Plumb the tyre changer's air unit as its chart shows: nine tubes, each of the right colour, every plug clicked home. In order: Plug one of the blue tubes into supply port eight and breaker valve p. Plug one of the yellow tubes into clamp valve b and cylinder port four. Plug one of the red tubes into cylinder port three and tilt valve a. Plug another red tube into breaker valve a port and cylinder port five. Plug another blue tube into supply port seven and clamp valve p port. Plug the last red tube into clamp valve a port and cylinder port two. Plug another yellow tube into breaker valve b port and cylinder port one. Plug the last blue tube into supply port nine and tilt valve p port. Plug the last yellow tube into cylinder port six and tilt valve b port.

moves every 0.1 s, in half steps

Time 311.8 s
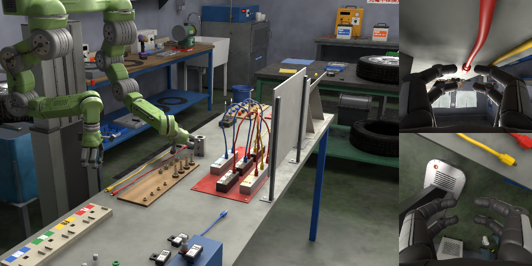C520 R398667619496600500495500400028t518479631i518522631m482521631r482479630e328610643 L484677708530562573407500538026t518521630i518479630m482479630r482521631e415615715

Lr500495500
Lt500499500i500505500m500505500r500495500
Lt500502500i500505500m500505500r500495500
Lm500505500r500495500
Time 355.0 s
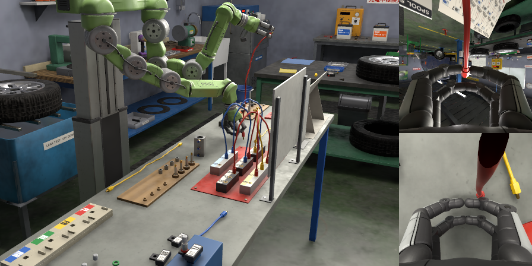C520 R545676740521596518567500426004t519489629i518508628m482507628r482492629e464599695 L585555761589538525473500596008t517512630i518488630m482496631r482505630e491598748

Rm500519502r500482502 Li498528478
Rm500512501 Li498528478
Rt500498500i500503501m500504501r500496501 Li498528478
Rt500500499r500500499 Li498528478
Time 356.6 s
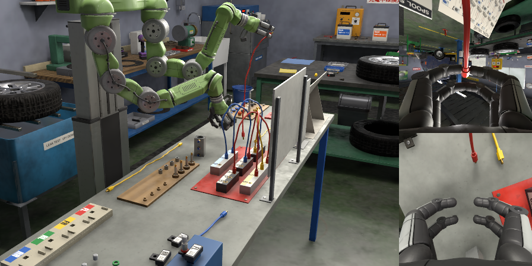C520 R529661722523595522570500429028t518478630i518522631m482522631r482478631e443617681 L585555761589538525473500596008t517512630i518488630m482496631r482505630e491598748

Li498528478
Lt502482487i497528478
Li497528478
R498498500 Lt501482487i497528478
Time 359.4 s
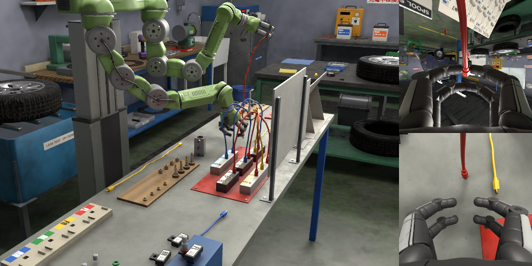C520 R545671726531590530585488449028t518478630i518522631m482522631r482478631e453613682 L585555761589538525473500596008t519512630i518488630m482495631r482505630e491598748

R539540546 Li498525483m500525479r500475480
R529534556501496494500 Lt499483488i498525482
R516518547 Li498525482m500526478r500474479
R506502526 Li498526482
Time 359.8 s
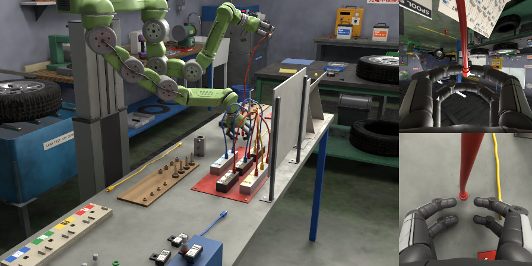C520 R553679736533588533588484455028t518478630i518522631m482522631r482479630e462605689 L585555761589538525473500596008t519512630i518488630m482495631r482505630e491598748

R498500510 Lt500482487i499526481m500527477r500474478
Li499527480r500473477
Li498527480m500528476
Lt501481486i498528479m500528475r500472476
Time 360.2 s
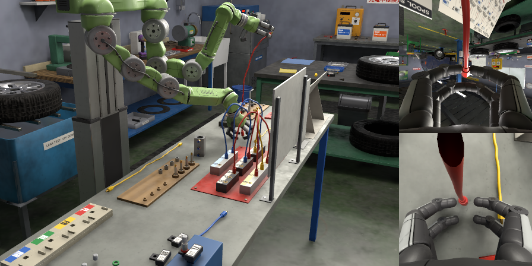C520 R554679738534588533588484455028t518478630i518522631m482522631r482480630e463604689 L585555761589538525473500596008t517512630i518488630m482495631r482505630e491598748

Rr500498501 Li498528479
Rr500498502 Li498528479
Rr500497502 Li498528479
Li498528479
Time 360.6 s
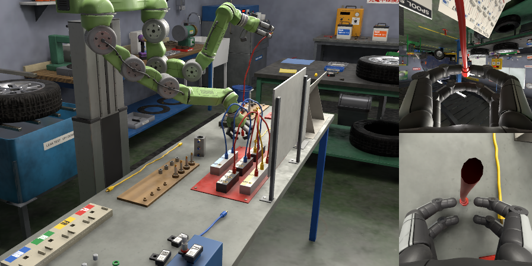C520 R554679738534588533588484455028t518478630i518522631m482522631r482480630e463604689 L585555761589538525473500596008t519512630i518488630m482495631r482505630e491598748

Li498528479
Li498528479
Rr500497502 Li498528479
Rr500496502 Li498528479
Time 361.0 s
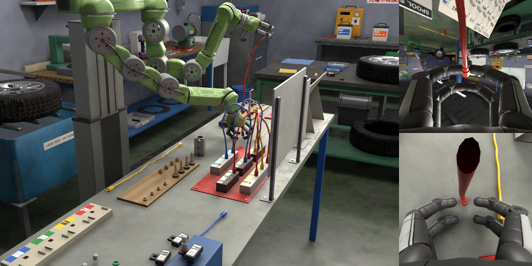C520 R554679738534588533588484455028t518478630i518522631m482522631r482479630e463604689 L585555761589538525473500596008t519512630i518488630m482495631r482505630e491598748

Li499528479
R496500501 Li499528479
R495500505 Li499528479
R495502505r500496503 Li499528479
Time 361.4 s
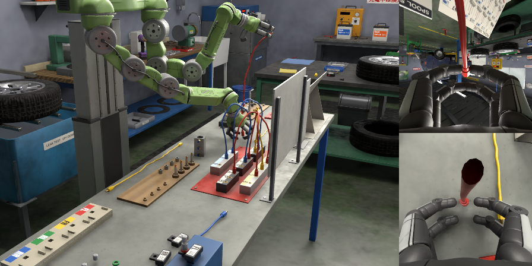C520 R554679739534588533588484455028t518478630i518522631m482522631r482479630e463603690 L585555761589538525473500596008t519512630i518488630m482495631r482505630e491598748

R495502503 Li499528479
Li499528479
Li499528479
Li499528479
R494502499r500495503 Li499528479
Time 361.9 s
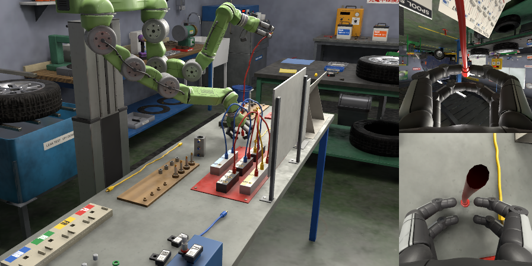C520 R554679739534588533588484455028t518478630i518522631m482522631r482479630e463603690 L585555761589538525473500596008t519512630i518488630m482495631r482505630e491598748

R495502497
R493502496
hold
hold
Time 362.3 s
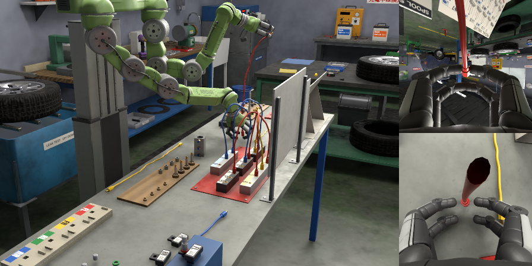C520 R553679739534588533588483455028t518478630i518522631m482522631r482479631e463604690 L585555761589538525473500596008t519512630i518488630m482495631r482505630e491598748

hold
R495504497
Rr500495502
R495506495
Rr500496501
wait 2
R493504496t500505500i500495500m500495500r500504501
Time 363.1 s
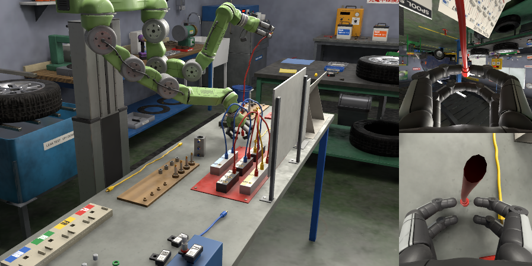C520 R554679739534588533588484455028t518478630i518522631m482522631r482478630e463604690 L585555761589538525473500596008t519512630i518488630m482495631r482505630e491598748

Rr500504500
Ri500495500m500495500r500505500
Rt500503500i500495500m500495500r500505500
Ri500495499m500495500
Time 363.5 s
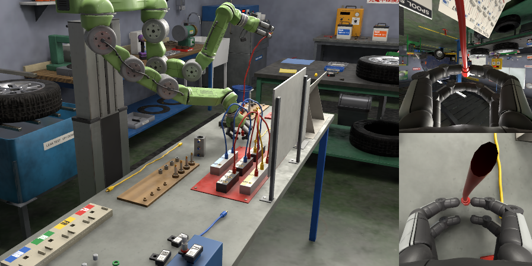C520 R553679739534588533588484455016t518484630i518516631m482515631r482483630e462604689 L585555761589538525473500596008t519512630i518488630m482495631r482505630e491598748

Rt500502500i500495500m500495500r500504501
Rt500503500i500495500m500495500r500504501
Rt500499500i500499500m500495500r500504501
Ri500501500m500495500r500504501
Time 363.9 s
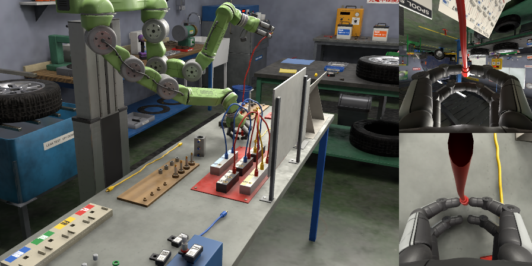C520 R553679738534588533588484455013t518484631i518513631m482510631r482488630e462604689 L585555761589538525473500596008t519512630i518488630m482495631r482505630e491598748

Ri500501499m500495500r500504501
Rm500495500r500504501
Rr500504501
Rr500505500
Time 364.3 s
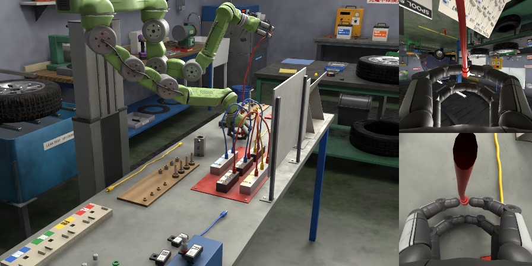C520 R553679738534588533588484455014t518484630i518514631m482506631r482492631e462604689 L585555761589538525473500596008t519512630i518488630m482495631r482505630e491598748

Rt500506498i500494497m500494496r500505497
Rt500514493i500482489m500483487r500516488
Rt500520488i500474481m500474478r500524480
Rt500515491i500477485m500478483r500521484
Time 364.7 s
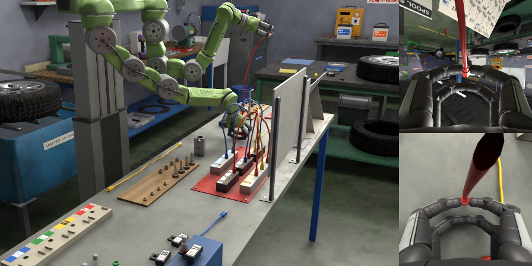C520 R553680738534588533588484455010t519487630i518513630m482504629r482494629e462604689 L585555761589538525473500596008t519512630i518488630m482495631r482505630e491598748

Rt500511494i500482489m500483489r500516490
Rt500508496i500485492m500487492r500512493
hold
Rt500508495
R497490497 L496506499499496504500
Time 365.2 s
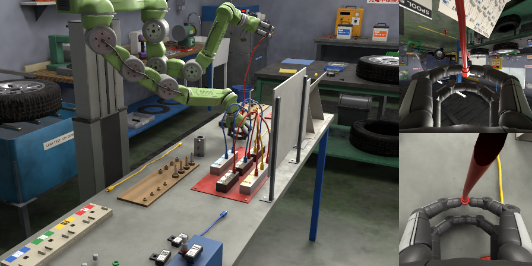C520 R553679738534588533588484455010t519487630i518512630m482504630r482493629e462605689 L585555761589538525473500596008t519512630i518488630m482495631r482505630e491598748

R495472497 L492520498498492508500
R489452485500504500500 L489536495495486513500
R477440466498510502500t500509494i500484490m500486490r500514491 L487552495491478521500
R465440447497514503500t500511493i500481488m500483488r500517489 L485562493490474525500
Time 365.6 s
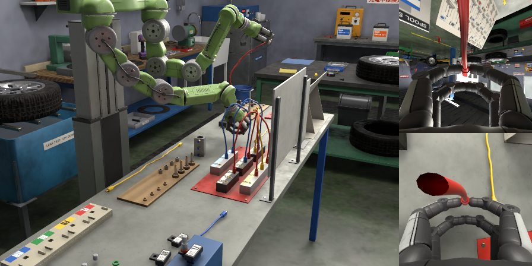C520 R551671735534588532586484452009t519487630i518512630m482504630r482493629e457609687 L584563761582547532463501593008t519512630i518488630m482495631r482505630e490598746

R457450437497516503500t500513491i500479485m500480485r500519486 L485564495488472524500
R454462432497518503500t499515490i500476483m500478483r500521484 L484566497488472524500
R454468430497518505500t499517488i500474480m500476479r500524481 L486568497487474524500
R455472428497518505500t500518487i500472478m500474477r500526479 L486568497485474523500
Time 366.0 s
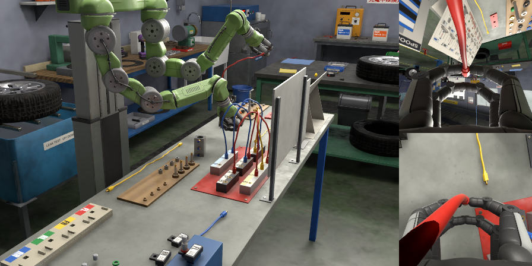C520 R541662719536590525579485441009t517487630i518513630m482504630r482493629e446616680 L580580760562566542443500582008t519512630i518488630m482495631r482505630e490596744

R453474428497520505500i500471477 L484568498483474523500
R451474426496520507500 L482568498483474521500
R451474427496520507500 L482568496483474521500
R453474428497520505500 L482566496481472520500
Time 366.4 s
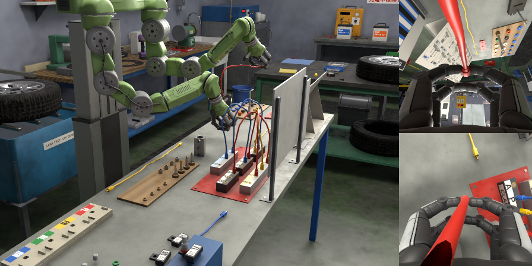C520 R532657705536591519571486431009t520487630i518512630m482504629r482493629e437620674 L577594760545578544430500572008t519512630i518488630m482495631r482505630e490594744

R453474426497520505500 L482566496480472518500
R453474426496518507500 L482568498478474518500
R453474428496520507500 L482568496478474518500
R453474428497520505500 L482568496478474516500
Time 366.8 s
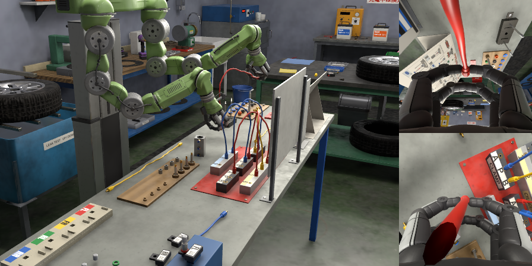C520 R521651688535593512560488421009t520487630i518512630m482504629r482493629e429620669 L573611759523590537416500554008t519512630i518488630m482495631r482505630e491591746

R451476427497520505500 L480568496477474513500
R451476426498520508500 L477566493475474511500
R453474426498520508500 L476562487475472511500
R453472426499520506500 L474558480475472511500
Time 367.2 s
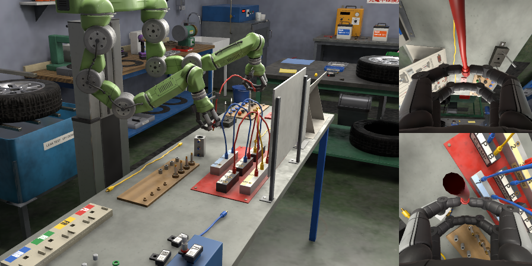C520 R513647674532594507550489414009t520487630i518512630m482504629r482493629e422619666 L569624757511596525408500538008t519512630i518488630m482495631r482505630e490590748

R455474424499518506500 L469554473475472509500
R460474423498516508500 L464550461476472507500
R465472420498516508500t498519487i501472478 L458542450476472505500
R473470418499514506500 L453530434479472503500
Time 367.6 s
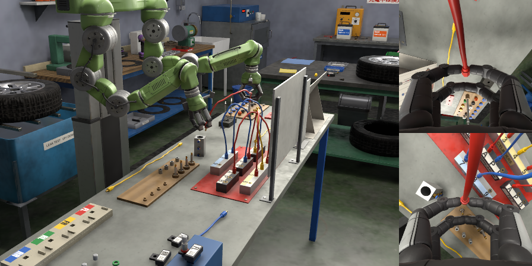C520 R504640655528596502539491408009t519487630i518512630m482504629r482493629e418616663 L561636747501600508401500515008t519512630i518488630m482495631r482505630e486591749

R480470416499510506500i501472478 L446518420481472502500
R488472415500506508500t500517488i501473479m500476480r500524481 L444508412483474502500
R496470415500504508500t501513491i501478484m500480485r500520486 L445500408485476501500
R503468415499502506500t501512493i501480486m500482487r500518488 L445494406485476501500
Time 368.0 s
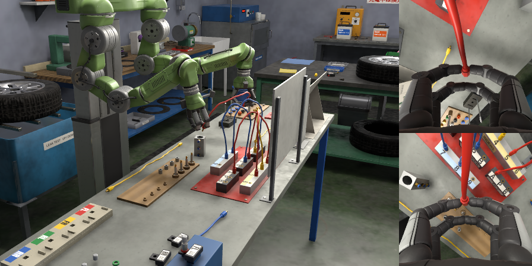C520 R502634637523597502535493407009t517487630i518512631m482504630r482494629e422610659 L550638728501600497400500496008t519512630i518488630m482495631r482505630e477591747

R509468416499500506500t501508495i501484490m500487491r500513492 L445494406485478501500
R512468417499498506500t501510494i501482488m500485489r500515490 L445494408486478499500
R514468419499496506500t501512492i501480486m500482487r500518488 L445494408488478499500
R516468420499496506500t500514490i501477483m500479484r500520485 L443494407488478499500t499482487i501528478
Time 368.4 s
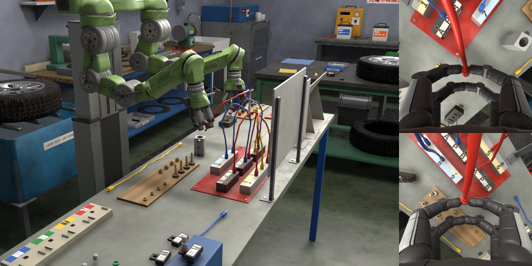C520 R505628619518598502538495407009t519487631i518512631m482504630r482494629e431602651 L538637707503599488402500479008t519512630i518488630m482495631r482505630e469595744

R516468420499496506500t500516488i501475480m500477481r500523482 L443494405486478497500
R516468418499496504500t500518487i501473478m500475479r500525480 L445494406486476497500
R516470420499496504500t500518486i501472476m500474477r500526478 L445494406486476497500
R516470420499496506500i501472476 L445494408486478497500
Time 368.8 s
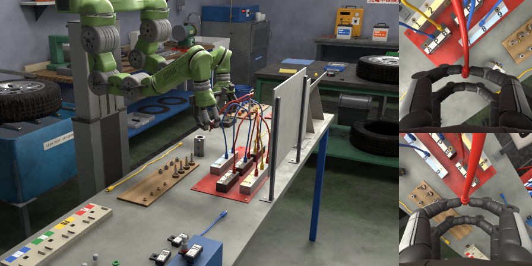C520 R509622602514599503541497409009t518487630i518512631m482504630r482494629e440593640 L527636687508598480408500462008t517512630i518488629m482495631r482505630e462597742

R516468420i501472476 L447494408489478495500
R516468420497498503500 L447494408489478495500
R516468420497496505500 L447492408487478495500
R518468420499496506500 L447494408487478493500
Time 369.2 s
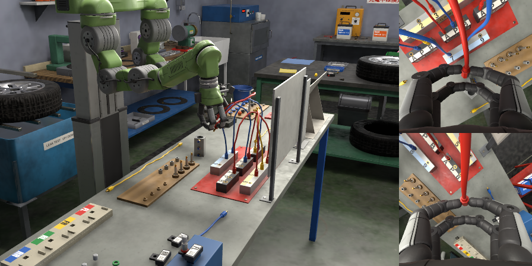C520 R512615584509600503543499410010t517487630i518512631m482504630r482494629e449583628 L516635666516595475415500447008t517512630i518488629m482495631r482505630e459598739

R518468420499496504500 L445494408489478493500
R516472430497498503500 L451494417489480493500
R512478447496498501500 L463496436491484494500
R507484469 L476496462495492497500
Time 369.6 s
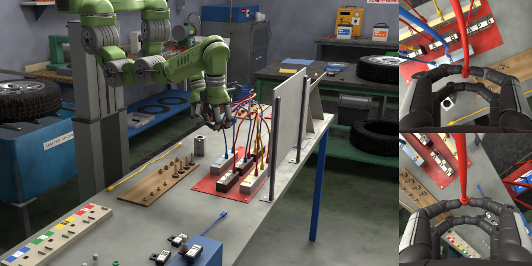C520 R516610569506600504545501411010t517487630i518512631m482504629r482494629e456572617 L508634650524593472423501436008t517512630i518488629m482495631r482505630e457598734

R502490490498500500500t502518488r500526479 L489496487496498499500
Rt502517489i500473478m500476479r500524481
Rt502514492i500478484m500480485r500520486 L499500506498500500500
R499498504t500510494i500483489m500485490r500515491
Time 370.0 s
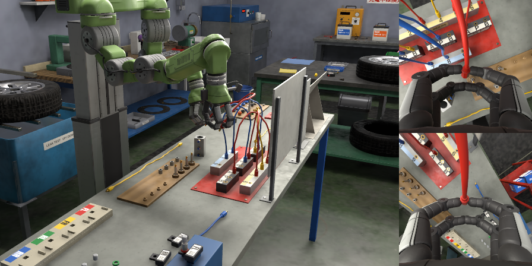C520 R516610569506600503545500411009t519487631i518512631m482504630r482494629e457571616 L507634649524593471424500436008t517512630i518488629m482495631r482505630e457598733

Rt500508495i500486491m500487492r500512493e497478503 Le510542482
Ri500486490
hold
Le510542482
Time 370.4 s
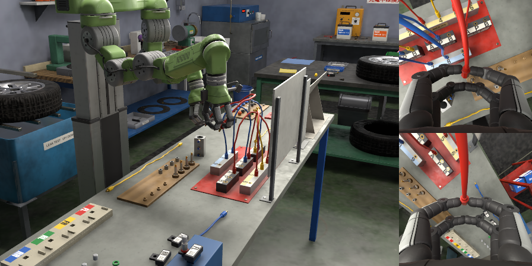C520 R516610568506600503545500411009t519487631i518512630m482504630r482493630e456568616 L507634649524593471423500436008t517512630i518488629m482495631r482505630e457598733

Le510542482
R499498506 Lt502481487i499528479
R500498508 L501498506i499528479
R500498508 L503498507i499528479
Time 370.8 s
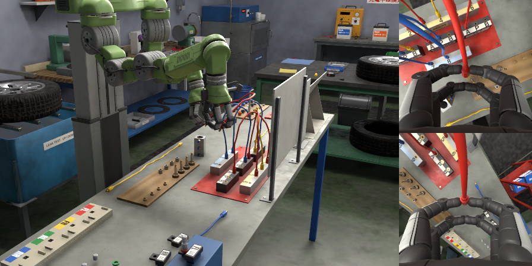C520 R516610569506600503545500411009t519487631i518512630m482504630r482493630e456568617 L507634649524593471423500436008t518512630i518488629m482495631r482505630e457598733

Lt500483488i499526481m500527477r500474478
Lt500487491i498522486m500522482r500478483
Lt500490495i498517491m500517488r500483489
Lt500492495i498514492m500515490r500485490
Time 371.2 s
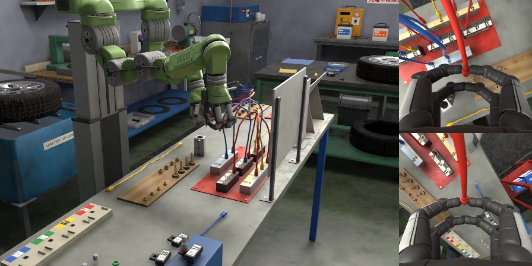C520 R516610569506600503545500411009t519487631i518512630m482504630r482493630e456568617 L507634649524593471423500436008t519512631i518488630m482495631r482505630e457598733

Li498514492 B500503500
Lt500491494i498514492 B501510500
Li498514492 B501521500
R504496511 Li498514492 B502533500
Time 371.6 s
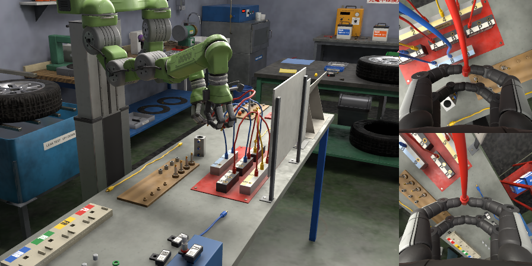C520 R518610573506600504545501410009t519487631i518512630m482504630r482493630e459568621 L510634653525593471423500436009t518513631i518488630m482495631r482505631e459598737

Lt500490494i498514492 B502543501
Li498514492 B503551501
Li498514492 B503558501
Li498514492 B504562501
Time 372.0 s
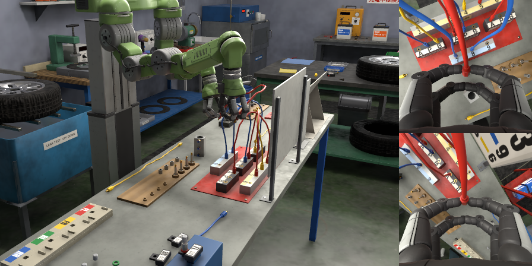C520 R530610592506600503545500411009t519487631i518512630m482504630r482493630e470568639 L520634672524592471424500435009t518513631i518488630m482495631r482505631e470598755

Li498514492 B504564501
Li498514493 B504564501
Li498514493 B504563500
Li498514493 B503559500
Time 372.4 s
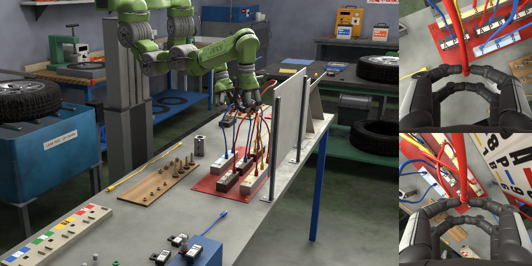C520 R545610618506600503545500411009t519487631i518512630m482504630r482493630e483568662 L536634698524593471424500435009t518513631i518488630m482495631r482505631e484598779

Li498514492 B503553501
Li498514492 B502544501
Lt500489493i498515491m500516489r500484489 B502535501
Li498516491m500517488 B501525500
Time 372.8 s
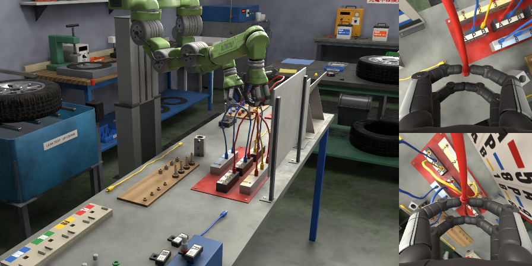C520 R555610635505600502545500411009t519487631i518512630m482504630r482493630e493568679 L545634715524592470424499435009t518513631i518488630m482495631r482505631e493598796

Li498516490r500483488 B501514500
Lt500488492i498517490m500518487
Li498517490m500519487r500482488
Lt500487492i498518489m500519486r500481487
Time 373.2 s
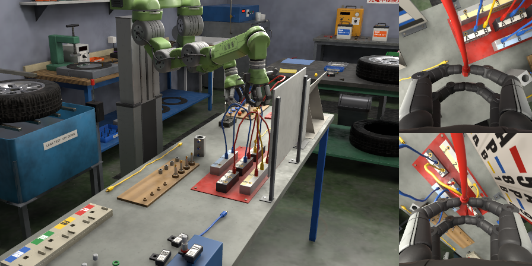C520 R556610635506600503545500411009t519487631i518512630m482504630r482493630e495568682 L546634715524593471424500435009t518513630i518488630m482495631r482505631e495598799

Li498518489m500520486
Lt500487491i499519488m500520485r500480486
Li499519488
Li499519488
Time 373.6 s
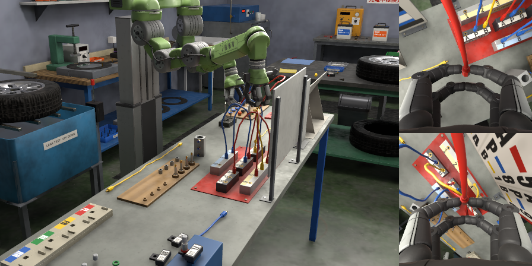C520 R556610636506600503545500411009t519487631i518512630m482504630r482493630e495568682 L546634715524592471424500435008t518513630i518488630m482495631r482505630e495598799

Li499519488
Li499519488
Li499519488
Li499519489
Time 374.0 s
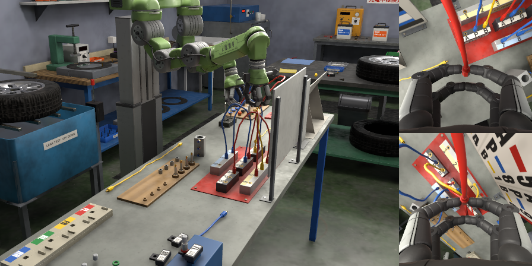C520 R555610635506600503545500411009t519487631i518512630m482504630r482493630e495568682 L546634715524593471424500435008t518513630i518488630m482495631r482505630e495598799

Rt500509494i500486491m500487491 Li499519488
L502500502i499519488
R497498503500504500500 L512512492498504500500i499519488
R494498501500506502500 L526526477497510497500i499519488
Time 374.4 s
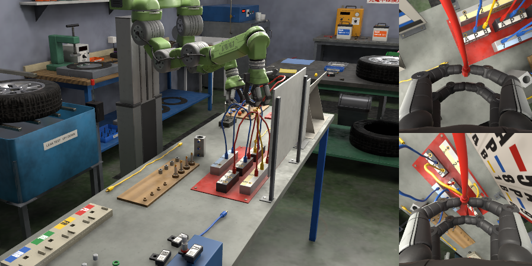C520 R555610635506600503544500410009t519487631i518512630m482504630r482493630e495568682 L548636714524592470423499437008t518513630i518488630m482495631r482505630e496599798

R491500496497510503500 L542542460495516495500i499519488
R491500494497514503500 L555554447493520494500t500485490i499522486m500523482r500478483
R491500494499516504500 L562560442493522494500t500483488i499524483m500525479r500475480
R491498494499516504500 L560562442491520494500t500482486i499526481m500527476r500473477
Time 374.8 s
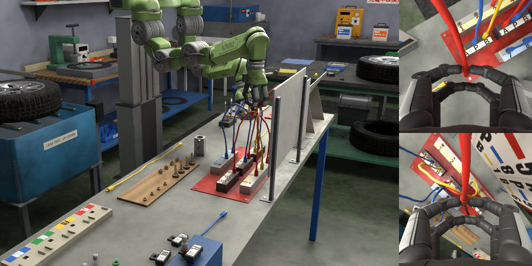C520 R553610633503600501534500406009t519487631i518512630m482504630r482493630e495567682 L560647702522591464414500448008t518512630i518488630m482495631r482505630e503602790

R491500496499516504500 L551568444493514496500t500481485i499528479m500528474r500472475
R488500497497516503500 L540574450497508497500t500481486i499528480m500528475
R490498498497512503500 L525564462500504500500i499528480r500472476
R492498500499508504500 L511550478502502500500i499528480
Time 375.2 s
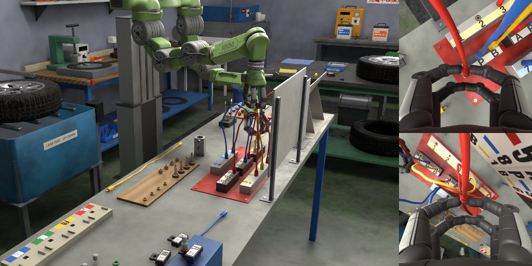C520 R552611631500600500525500403009t519487631i518512630m482504630r482493630e495567682 L567662691520590462412500453008t518512630i518488630m482495631r482505630e510603780

L502526490i499528480
R497496503500502500500 L498508500i499528480
Lt500483488i499526482m500527477r500474478
Lt500486491i499522487m500523483r500478484e505512495
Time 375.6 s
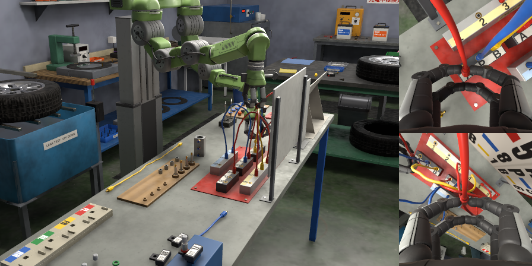C520 R552611631500600500523500403009t519487631i518512630m482504630r482493630e495566682 L567664691520591462411500453008t518512630i518488630m482495631r482505630e511603779

Lt500490494i499516491m500518488r500483489
Lt500492495i499514493m500515490r500485491
L500498502i499514493
Lt500491494i499514493r500485490
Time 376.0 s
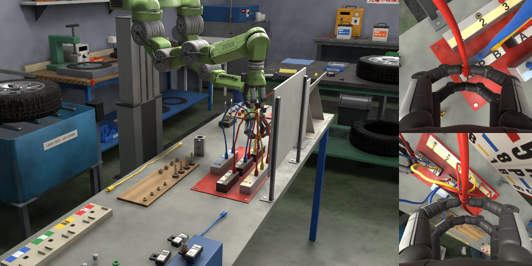C520 R552611631500600500523500403009t519487631i518512630m482504630r482493630e495566682 L567664690520590462411500453009t518513630i518488630m482495631r482505631e511604779

Lt500490494i499514492
Li499514492
L505500497i499514492
L516504483502500500500i499514492
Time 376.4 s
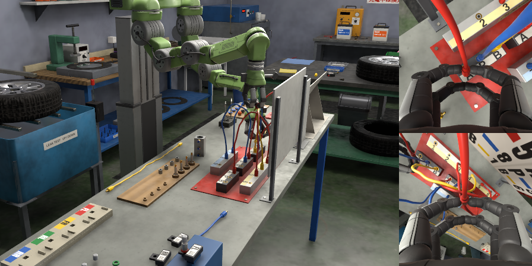C520 R551611631500600500523500403009t519487631i518512630m482504630r482493630e495566682 L568665690520590462411500453009t518513630i518488630m482495631r482505631e512604778

L521508478i499514492
L513510487t500489493i499515491m500517488r500484489
L504514499t500487492i499518489m500520486r500481487
L499514506i500519488r500480486
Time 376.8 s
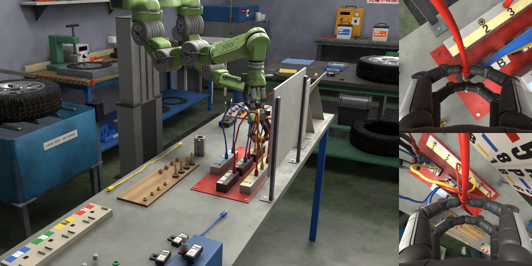C520 R552611631500600500523500403009t519487631i518512630m482504630r482493630e495566682 L571667686519591463411500454008t518513630i518488630m482495631r482505631e515602774

L496514509t500485491i500522486m500523483r500478484
L496510507t500484490i500523485m500524481r500477482
L497508505
L497508505
